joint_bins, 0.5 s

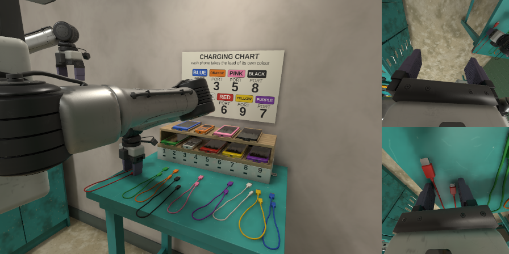R joints 92 5 -114 96 90 -67 94, 446 58 14, 0 0 -100, -6 -100 0, 51. L joints 127 68 -97 113 114 -110 57, 400 366 359, 0 1 -100, 16 -99 -1, 94. Torso joints 256. Base. Camera -54 -552 383, 80 54 -24, 56 -82 3

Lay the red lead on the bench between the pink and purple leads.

128 128 128 128 128 128 129 33 128 128 128 128 128 128 128 255 128 128 128 128
